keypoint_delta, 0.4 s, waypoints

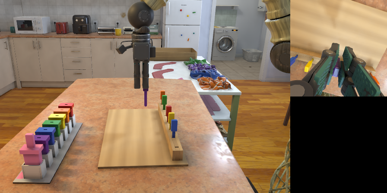R -11 259 868, 1 100 1, -4 -1 100, 11. Base. Camera 454, 0 34 94, 100 -1 0

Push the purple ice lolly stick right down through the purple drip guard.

R381492422498499509499499488 B500500500
